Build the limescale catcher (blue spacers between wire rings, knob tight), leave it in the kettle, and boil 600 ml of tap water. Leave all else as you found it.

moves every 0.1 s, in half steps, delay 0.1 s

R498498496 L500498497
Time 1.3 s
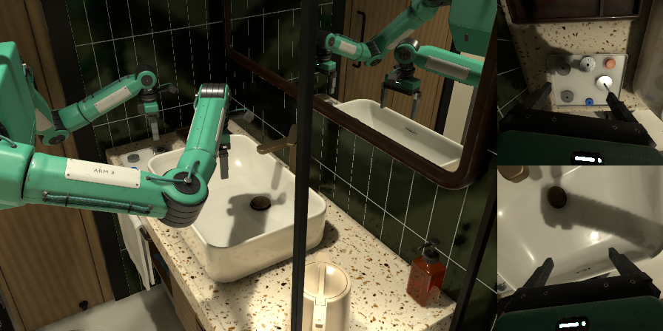C531 R473674541500600500530500405110e458637450 L406698642500600500529500404110e323677616

R498494496 L498494496
R498484499e499486504 L498484496e504486501
R498470499e499470504 L498468499e503470500
R497456497e500458503 L498456499e504456501
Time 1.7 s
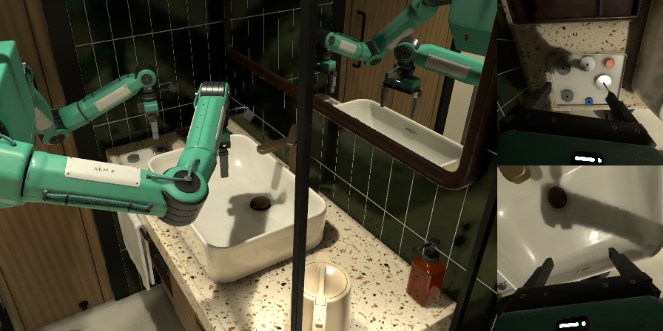C531 R473671541500600500530500405110e458634450 L406695642500600500529500404110e323675616

R498448496e500452503 L497446497e506454502
R498444496e502450504 L498444496e507454503
R500450497e500454503 L500448497e506454502
R500452497e499456504 L500452497e504454501
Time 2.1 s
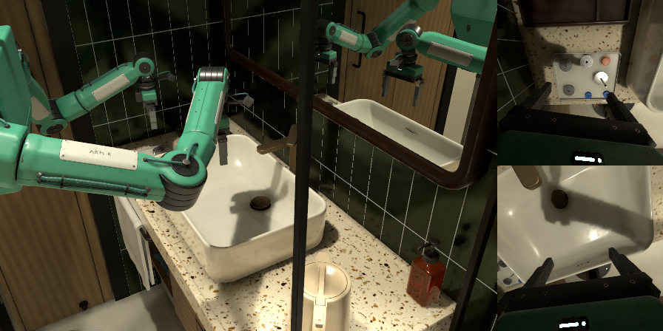C531 R473660541500600500530500405110e458624450 L406685641500600500529500404110e324665617

R498454499e499456504 L498454499e504454501
R497454497e500456503 L498454499e504456501
R497458497e500458503 L497456497e504458501
R498458496e500458503 L500456497e504458501
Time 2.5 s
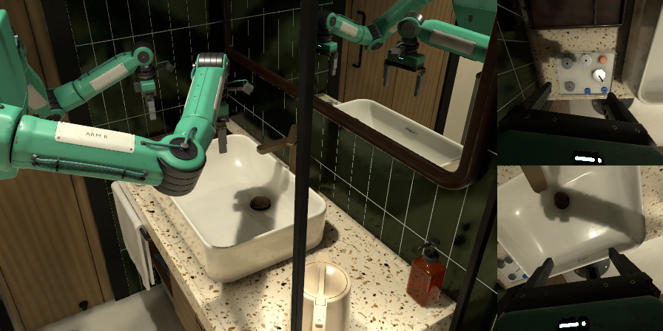C531 R472651541500600500530500405110e458615450 L406675642500600500529500404110e324656617

R498458496e500458503 L500458497e504458501
R500456497e499458504 L500458497e504458501
R500456497e499458504 L497456497e503458500
R497462497e497460503 L497460497e501458498
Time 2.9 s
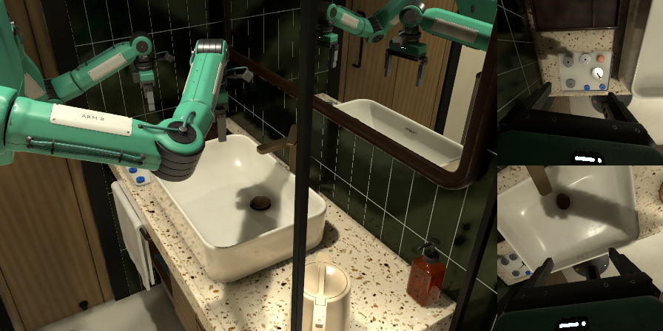C531 R473643541500600500530500405110e458606450 L406667642500600500529500404110e324647617

R497472497e497466503 L497470497e501464498
Le501480498
hold
L500498497
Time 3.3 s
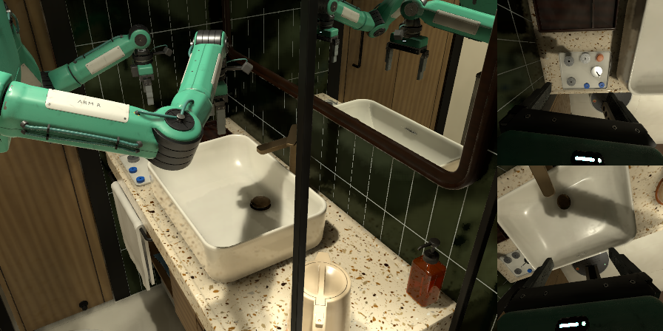C531 R472640541500600500530500405110e458602450 L406664642500600500529500404110e323643616

hold
hold
B501499501
B507494505
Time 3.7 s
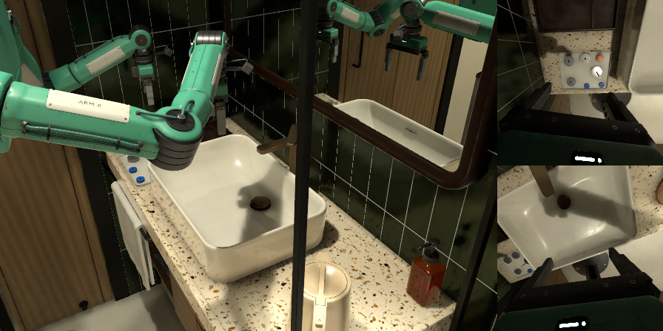C531 R473639541500600500530500405110e458602450 L406664642500600500529500404110e323643616

B518485513
B531475521
B540468527
B543466529
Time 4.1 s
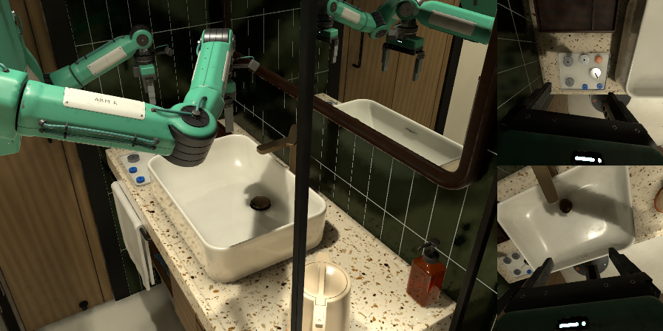C531 R482639544500600500535500406110e473602452 L410663640500600500534499406110e330643610

B539469527
B531475521
B519485513
hold
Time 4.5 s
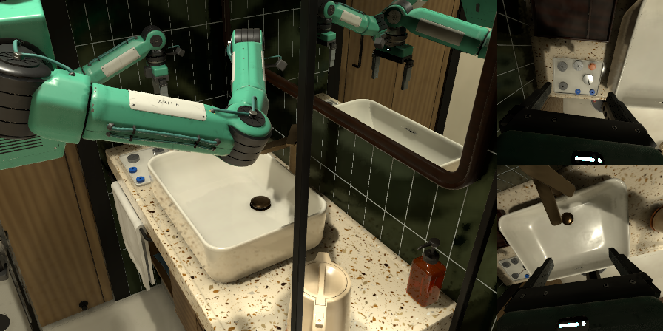C531 R496640547500600500541500409110e491602455 L418663638500600500540500408110e337643604

hold
hold
hold
hold
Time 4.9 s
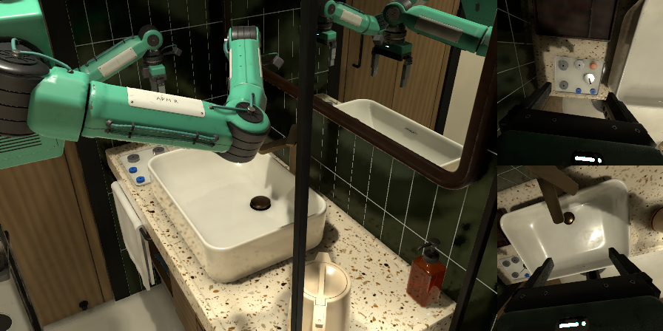C531 R493639547500600500541500409110e491602455 L415663639501600500540499408110e337643604

hold
hold
hold
hold
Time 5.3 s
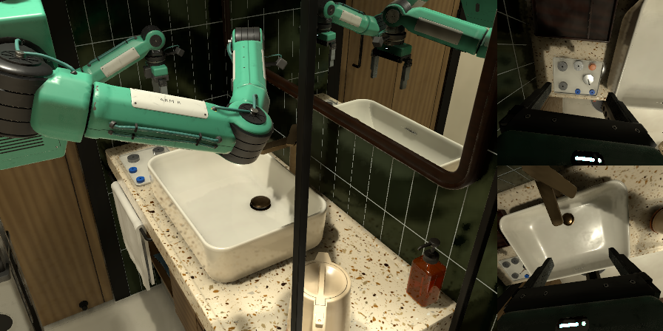C531 R495640547500600500541500409110e491602455 L417663639500600500540500408110e337643604

hold
L480510489e468486508
L458522482e429470515
L435532473e398452518
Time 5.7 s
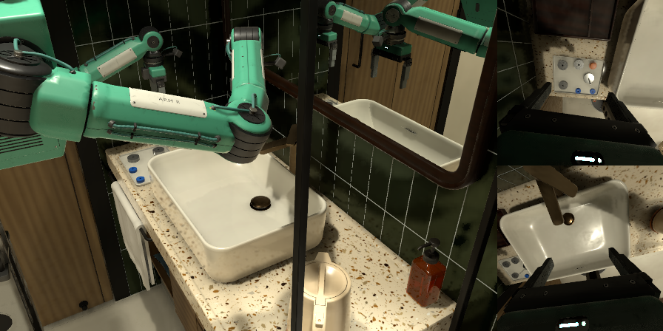C531 R495640547500600500541500409110e491602455 L413666637500600500540500408110e330640605

L423538468e387438516
L418542465e395442503
L420542466e411468480
L427538469
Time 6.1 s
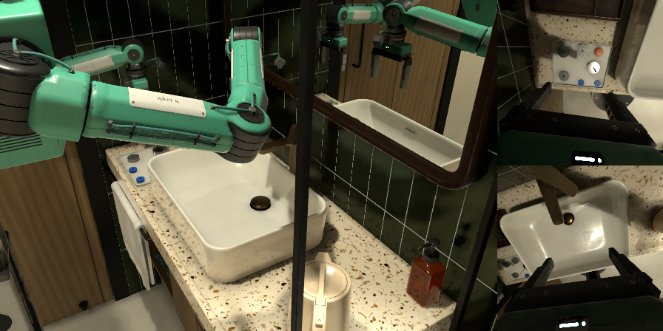C531 R494639547500600500541500409110e491602455 L396675631500600500540500408110e308629605

L434536470502500501500
L449526477
L464518484
L481508492
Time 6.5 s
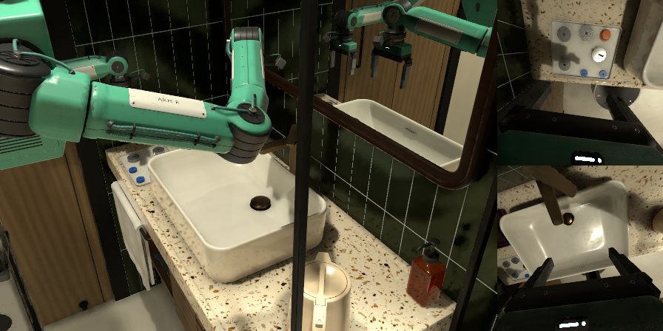C531 R495639547500600500541500409110e491602455 L386681626500600500540500408110e297629597

hold
hold
hold
hold
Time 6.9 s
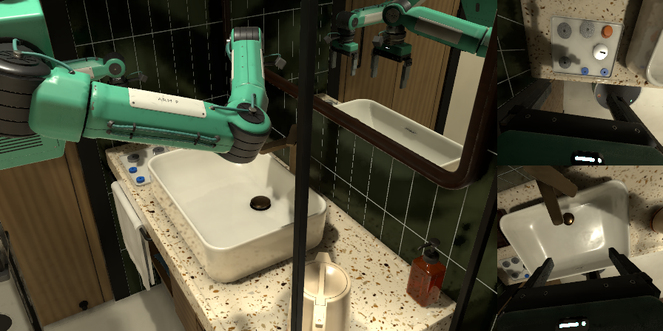C531 R495639547500600500541500409110e491602455 L385681626500600500540500408110e297629597

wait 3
L499496494
hold
L498496496
hold
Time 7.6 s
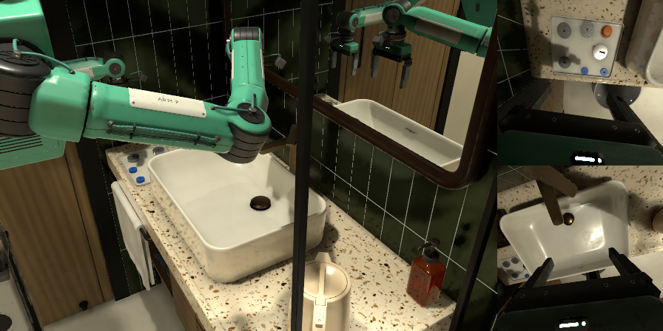C531 R495639547500600500541500409110e491602455 L385681626500600500540500408110e297629597

hold
L516514505500496500493
L536534513500492500481
L553550520500490500500
L562558525500490500488
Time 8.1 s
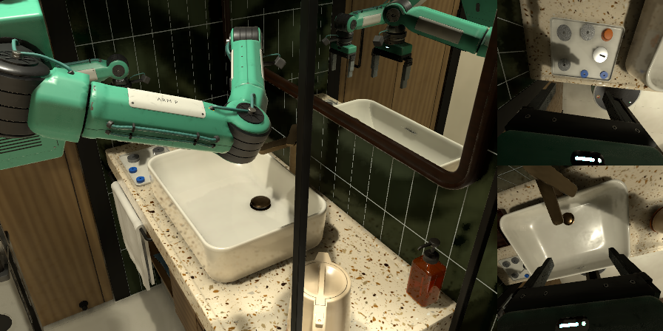C531 R494639547500600500541500409110e491602455 L390686628500600500543500410091e304633599

L565562527501488498500
L565562527501488498489
L565562524501488498500
L565562524501488498492
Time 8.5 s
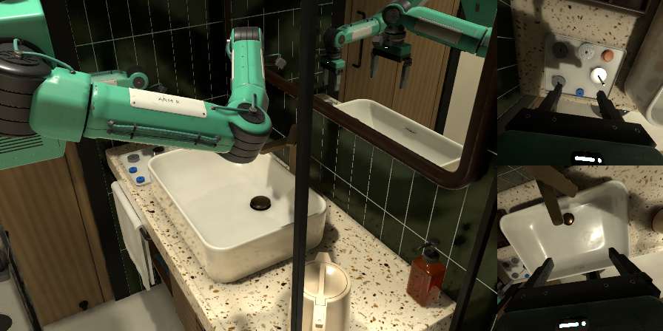C531 R495639547500600500541500409110e491602455 L404699634500600500551500414068e319641600

L556564522501488498500
L545562518501492498500
L524550509
L509536502500498500500
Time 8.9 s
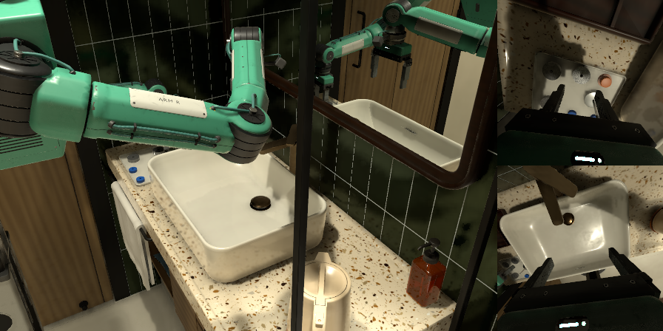C531 R495639547500600500541500409110e491602455 L415713639500600500556500417060e332646599

L498518499
hold
L500498497
hold
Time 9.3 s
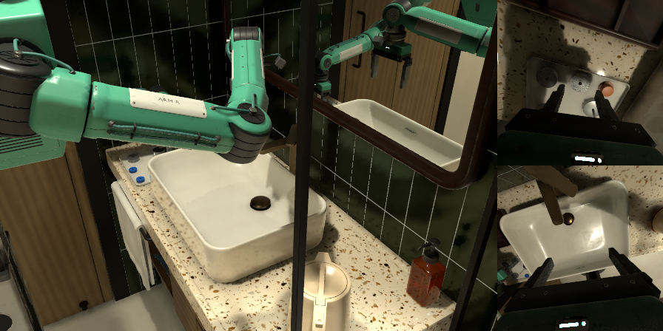C531 R494639547500600500541500409110e491602455 L415717639500600500557500418060e333647598

hold
hold
hold
L500520497
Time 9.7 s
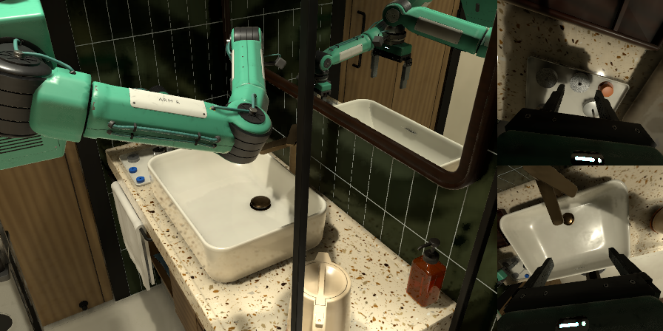C531 R495639547500600500541500409110e491602455 L415717639500600500557500418060e333647598

L501542498
L503550500
L502540501
L498524499
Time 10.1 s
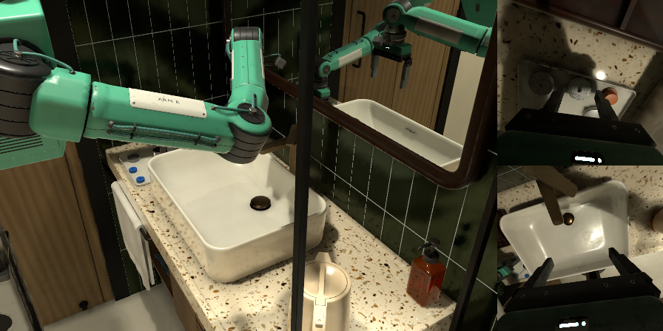C531 R495639547500600500541500409110e491602455 L416726639500600499557500418060e337649596

hold
hold
L498496499503500500481
hold
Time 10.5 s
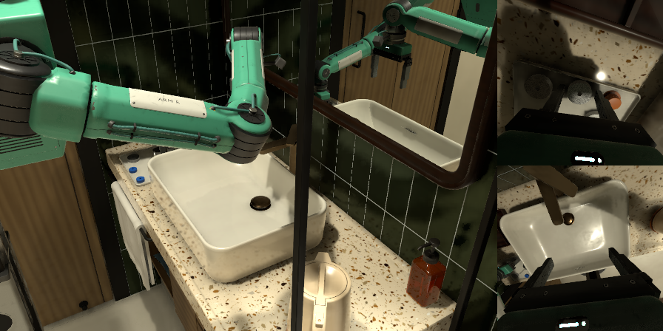C531 R495639547500600500541500409110e491602455 L416727640500600500557500418052e337649596

L500498497500500500500
hold
hold
hold
L500472497
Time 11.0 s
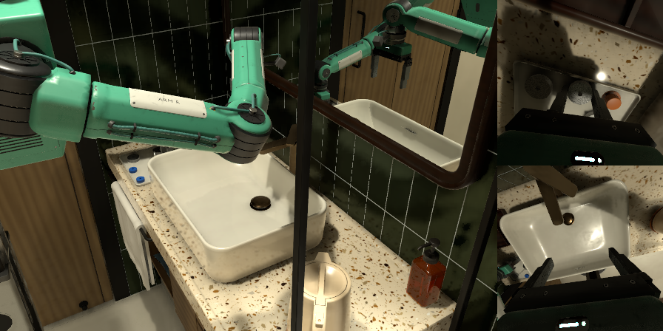C531 R495639547500600500541500409110e491602455 L416727640500600500557500418045e337649596

L500444497
L497418495
L493410484500498500500
L486414463500496500500
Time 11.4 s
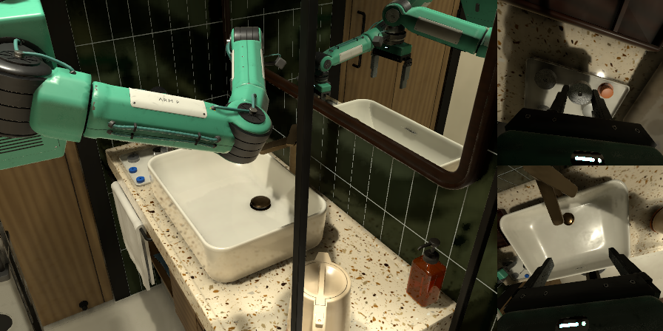C531 R495639547500600500541500409110e491602455 L415713639500600501557500418045e332646599

L479434440500494500500
L472464426500492500500e461508471
L469488424499492502500
L476502437499494502500
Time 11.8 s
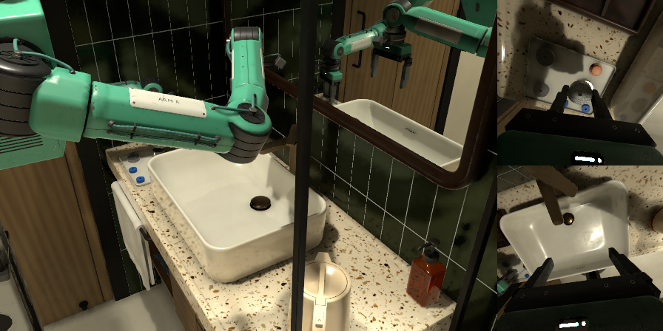C531 R495639547500600500541500409110e491602455 L410704625500600500561500421045e323646594

L484504456
L492502475
hold
hold
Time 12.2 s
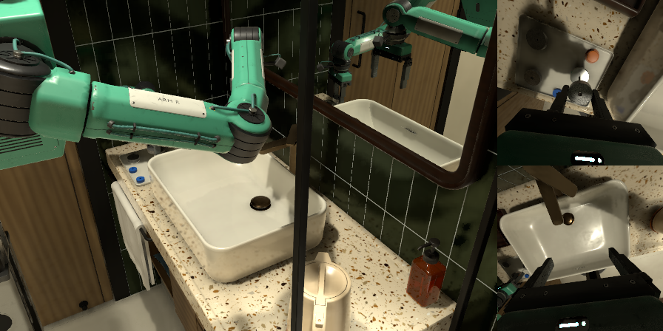C531 R495639547500600500541500409110e491602455 L408705619500600500562500422045e320647591

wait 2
L498498499
L496502499
L496506499
L497508497
L500508497
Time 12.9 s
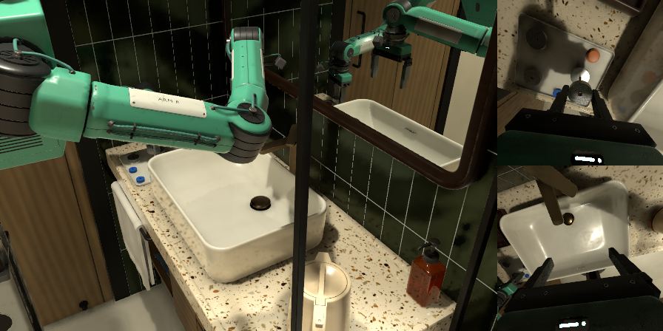C531 R495639547500600500541500409110e491602455 L408706620500600500562500422045e320647591

L500508497
L500498497
hold
hold
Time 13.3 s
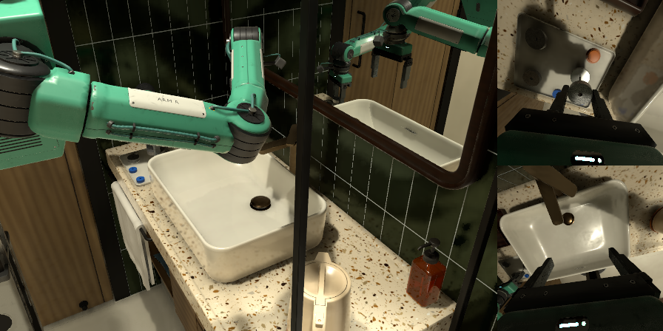C531 R495639547500600500541500409110e491602455 L408706619500600500562500422045e320647591

hold
hold
hold
L498500499
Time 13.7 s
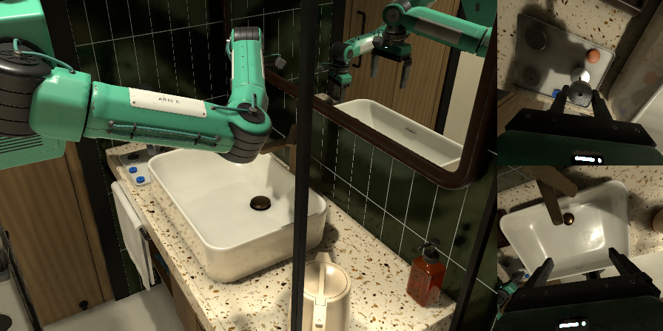C531 R495639547500600500541500409110e491602455 L408707620500600500562500422045e320647591

L500502500501498498500
L500502500
hold
hold
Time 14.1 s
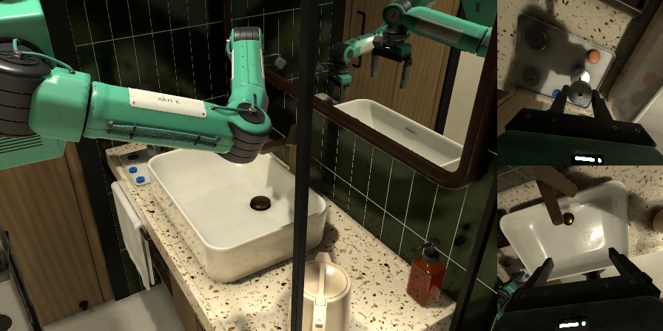C531 R495639547500600500541500409110e491602455 L408707620500600501563500422045e320647590

hold
L498514496
L498532496
L498542499
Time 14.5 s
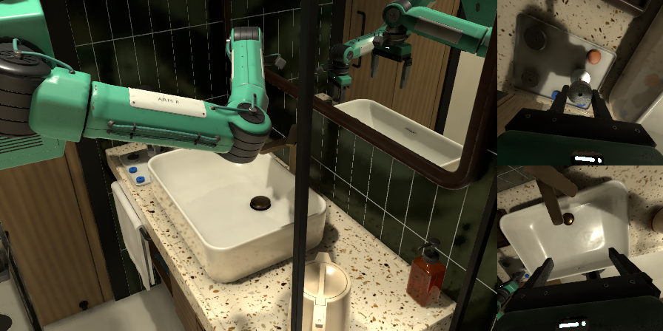C531 R495639547500600500541500409110e491602455 L408711620500600501563500422044e320648590

L498544499
L500544497
L500544497
L498536499
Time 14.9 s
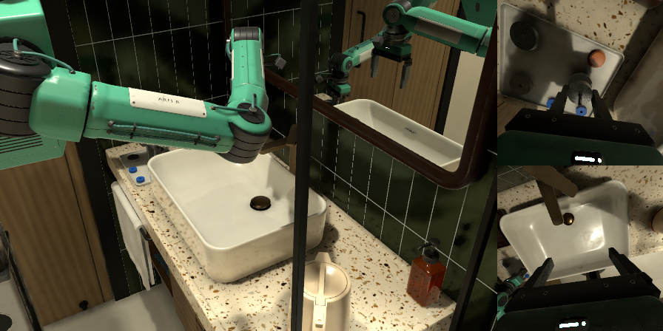C531 R495639547500600500541500409110e491602455 L408720620500600500563500422044e322650588

L498528499
L500514497
hold
hold
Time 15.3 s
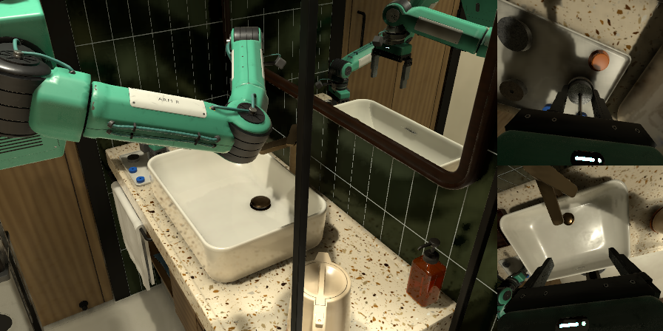C531 R495639547500600500541500409110e491602455 L408724620500600500563500422044e323651587

L497498497500500500512
hold
hold
hold
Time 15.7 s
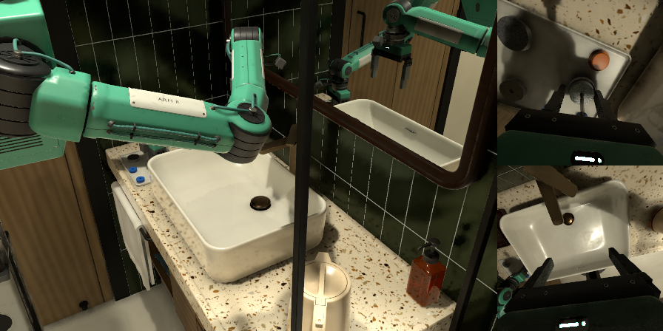C531 R495639547500600500541500409110e491602455 L408724620500600500563500422056e323651587

L500486497
L500462497
L501434498
L498414499
L483416499500504500500
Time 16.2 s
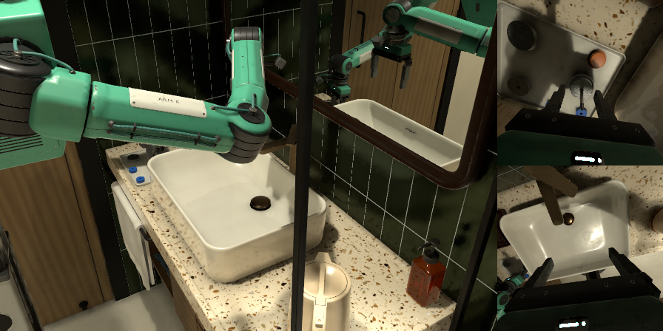C531 R495639547500600500541500409110e491602455 L408715620500600500563500422056e320648589

L454438499500512500500
L428474501500518500494
L413508502500522500500
L418534503500524500494
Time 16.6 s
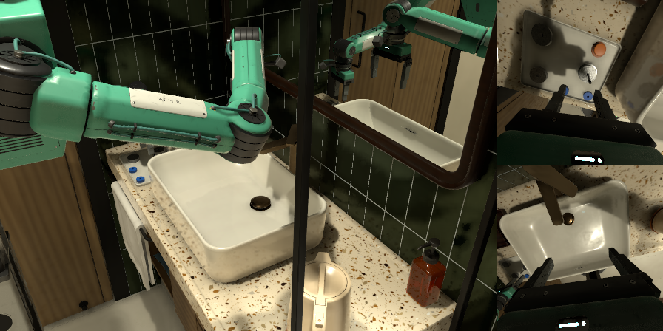C531 R495639547500600500541500409110e491602455 L398705620501600501556500417050e307641591

L435550501500522500500
L459552500500514500500
L480544499
L494526498500502500500
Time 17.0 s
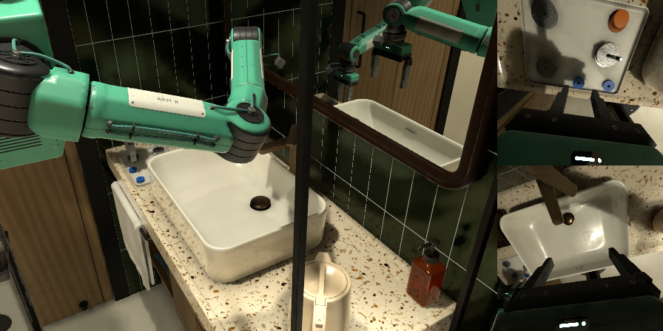C531 R494639547500600500541500409110e491602455 L386716621501600500544500410044e301638589

L500510497
hold
hold
hold
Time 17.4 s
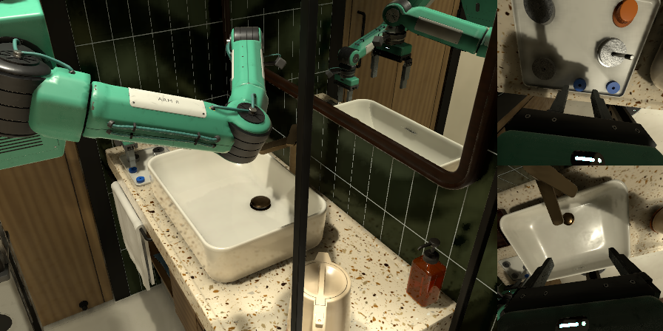C531 R495639547500600500541500409110e491602455 L386718621501600500544500410044e301638589

hold
L498520499
L498540499
L500546497
L501536498
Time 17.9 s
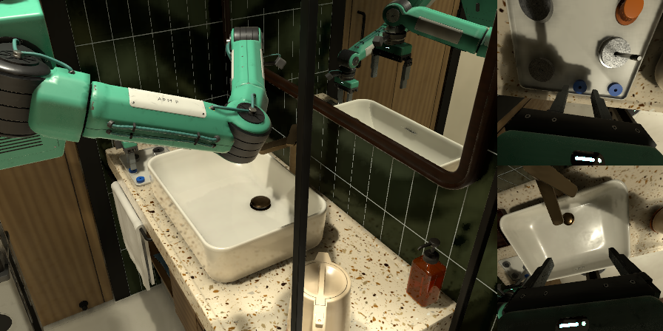C531 R495639547500600500541500409110e491602455 L386724621501600500544500410044e304641588

L500520497
hold
hold
L497500497502500501481
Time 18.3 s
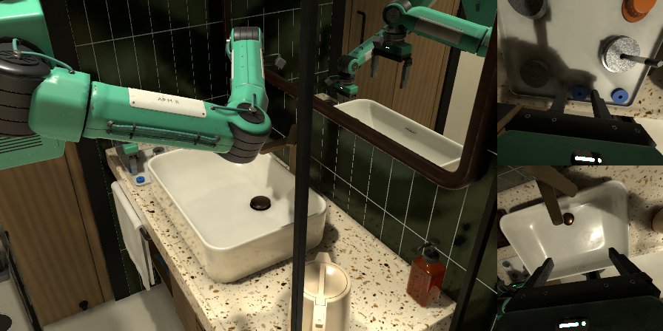C531 R495639547500600500541500409110e491602455 L386727621501600500544500410044e304642587

hold
hold
hold
hold
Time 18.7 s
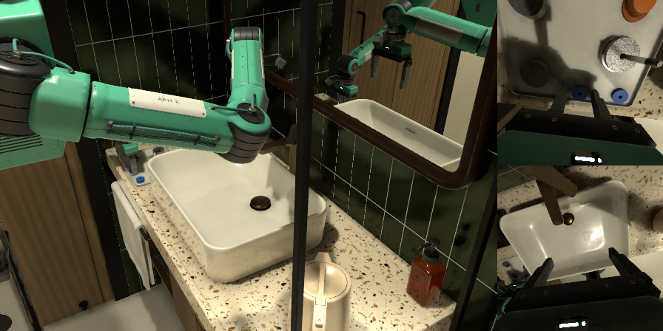C531 R495639547500600500541500409110e491602455 L386727621501600500544500410037e305642587

hold
L498500499500500500500
hold
hold
L498474499
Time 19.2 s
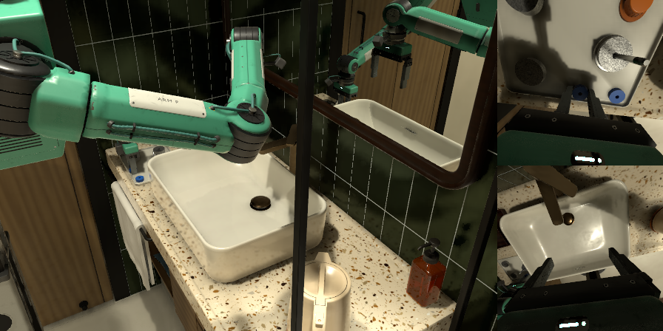C531 R495639547500600500541500409110e491602455 L386727621501600500544500410029e305642587

L498446499
L504418498500498500500
L512408494500494500500e493486515
L538414495500486500500
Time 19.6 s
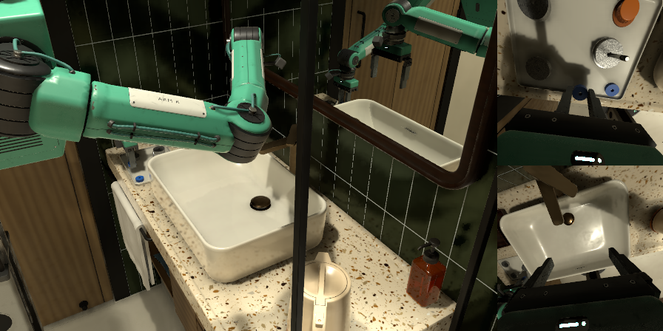C531 R495639547500600500541500409110e491602455 L387716621501600500545500411029e301638590

L565434493500478500500
L582462494500476500500
L583486492500478500500
L565498493500484500500
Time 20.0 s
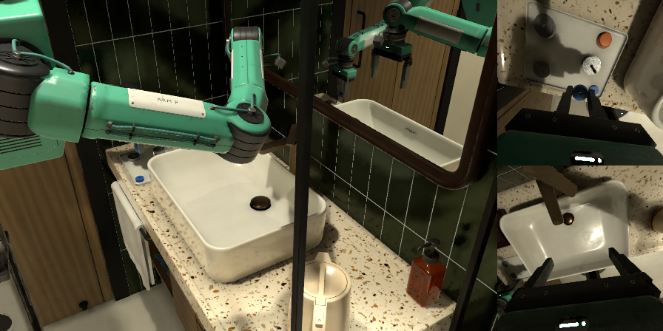C531 R495639547500600500541500409110e491602455 L400704621501600500557500418029e314644592

L543502494500490500500
L518502497500494500500
hold
hold
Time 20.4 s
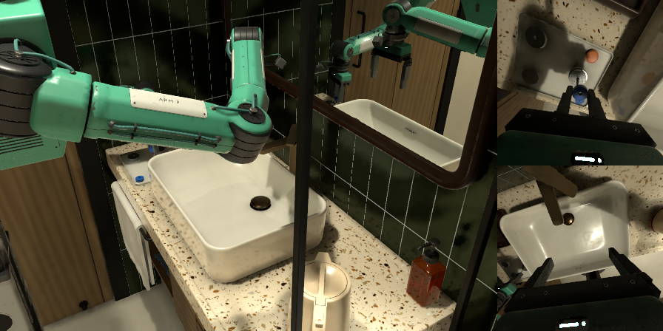C531 R495639547500600500541500409110e491602455 L408705620500600500563500422029e319647592

L500496497
hold
hold
hold
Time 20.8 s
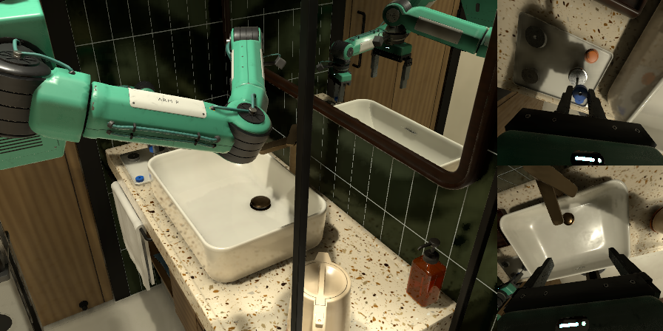C531 R495639547500600500541500409110e491602455 L408705620500600500563500422029e320647592

hold
L497498503
L494498508
L495498506
hold
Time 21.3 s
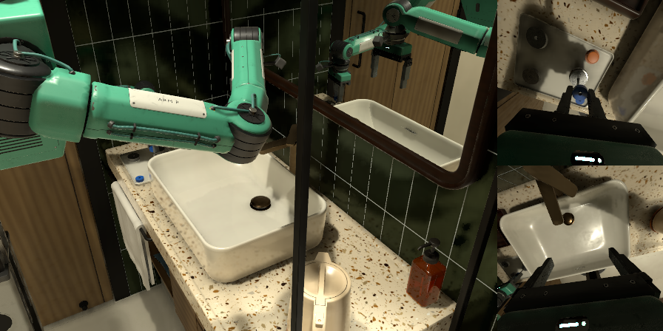C531 R495639547500600500541500409110e491602455 L408705621500600500563500422029e319646592

hold
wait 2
L498500499
L496502499
L496506499
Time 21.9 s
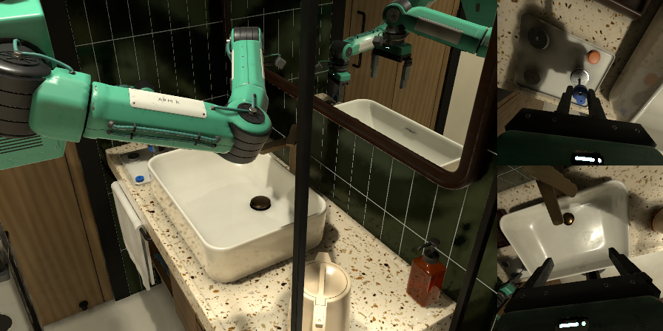C531 R495639547500600500541500409110e491602455 L408705622500600500563500422029e319646592

L497508497
L500508497
L500508497
L500506497
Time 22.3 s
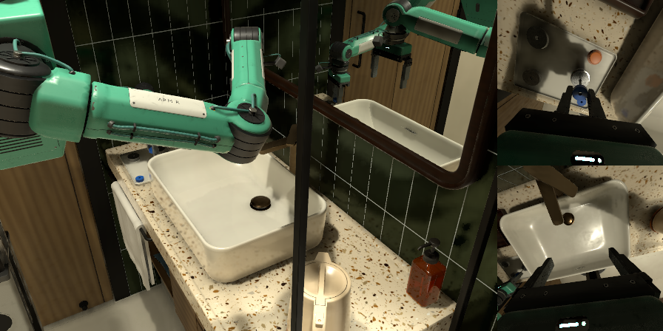C531 R495639547500600500541500409110e491602455 L407707622500600500563500422029e319647591

hold
hold
hold
L498516499
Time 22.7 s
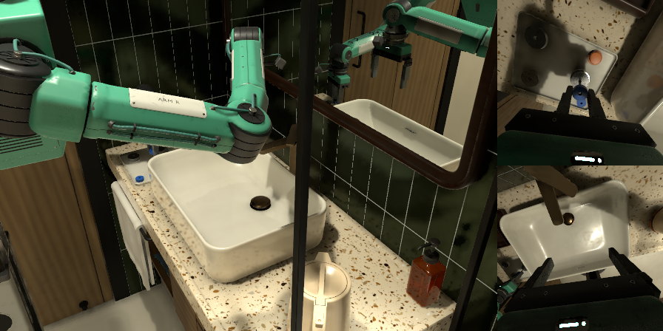C531 R495639547500600500541500409110e491602455 L407708622500600500563500422029e319647591

L498534499
L500544497
L500544497
L500538497501500498500
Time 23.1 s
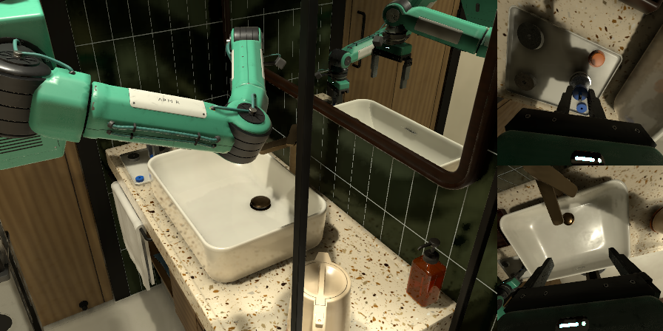C531 R495639547500600500541500409110e491602455 L407717622500600500563500422029e321649590

L497530497
L497516497
hold
hold
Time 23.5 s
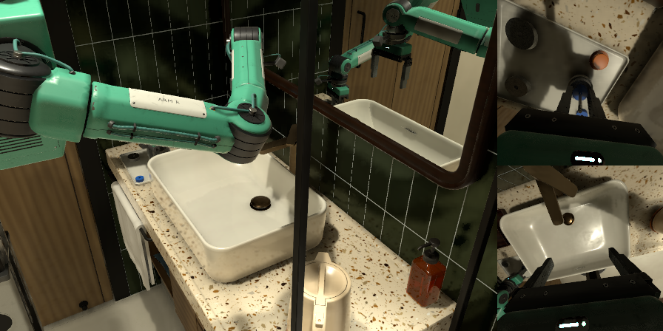C531 R495639547500600500541500409110e491602455 L407721622501600500563500422029e321650588

L500498497500500500511
hold
hold
L498498499
L498494499
